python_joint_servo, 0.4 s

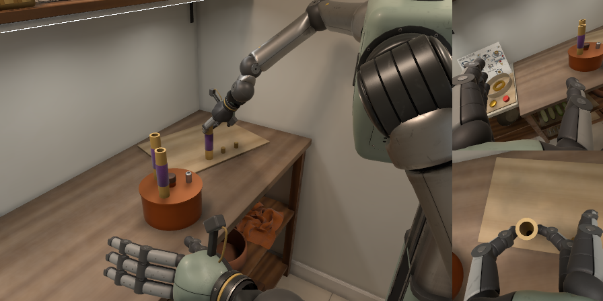R joints 89 60 -122 104 -34 -40 -129, 610 -396 142, 59 -21 -78, -34 -94 -1, 25, tips 0 -23 144, 23 90 139, 0 20 146, -23 92 137. L joints -35 10 57 132 -63 12 105, 391 378 307, 91 -38 -16, -41 -82 -39, 126, tips 0 76 145, 23 -74 147, 0 -74 147, -23 -74 147. Torso joints 901. Base. Camera 151 740 722, 29 -83 -48, -94 -33 1
right.servo_j([1.559, 1.051, -2.136, 1.808, -0.587, -0.703, -2.256])
right.gripper.move(0.025)
right.move_thumb(0.000, -0.023, 0.144)
right.move_index(0.023, 0.090, 0.139)
right.move_middle(0.000, 0.020, 0.146)
right.move_ring(-0.023, 0.092, 0.137)
left.servo_j([-0.603, 0.175, 1.003, 2.297, -1.100, 0.209, 1.826])
left.gripper.move(0.126)
left.move_thumb(0.000, 0.076, 0.145)
left.move_index(0.023, -0.074, 0.147)
left.move_middle(0.000, -0.074, 0.147)
left.move_ring(-0.023, -0.074, 0.147)
torso.move(0.901)
base.move(0.000, 0.000, 0.000)

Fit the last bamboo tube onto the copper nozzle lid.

right.servo_j([1.570, 1.055, -2.129, 1.818, -0.608, -0.703, -2.248])
right.gripper.move(0.010)
right.move_thumb(0.000, -0.016, 0.143)
right.move_index(0.023, 0.088, 0.141)
right.move_middle(0.000, 0.009, 0.143)
right.move_ring(-0.023, 0.081, 0.144)
